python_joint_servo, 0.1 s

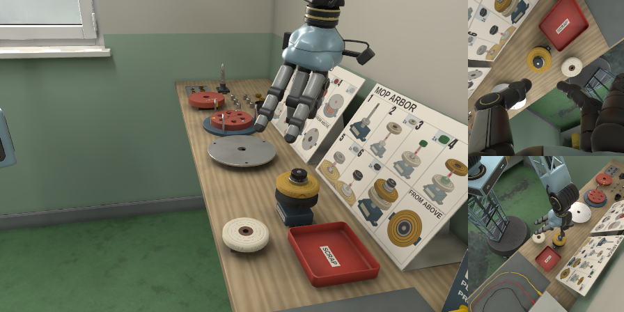R joints 11 33 -12 105 16 44 130, 669 -196 1124, 0 8 -100, -95 -31 -3, 49, tips 0 -40 176, 30 125 157, 0 32 178, -30 125 157. Torso joints 679. Base. Camera 137 -635 1372, 56 69 -45, 78 -62 2
arm.servo_j([0.188, 0.582, -0.205, 1.838, 0.273, 0.775, 2.266])
arm.gripper.move(0.049)
arm.move_thumb(0.000, -0.040, 0.176)
arm.move_index(0.030, 0.125, 0.157)
arm.move_middle(0.000, 0.032, 0.178)
arm.move_ring(-0.030, 0.125, 0.157)
torso.move(0.679)
base.move(0.000, 0.000, 0.000)

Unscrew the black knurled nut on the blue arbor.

arm.servo_j([0.051, 0.676, -0.305, 1.810, 0.302, 0.703, 2.573])
arm.gripper.move(0.050)
arm.move_thumb(0.000, -0.038, 0.176)
arm.move_middle(0.000, 0.035, 0.178)
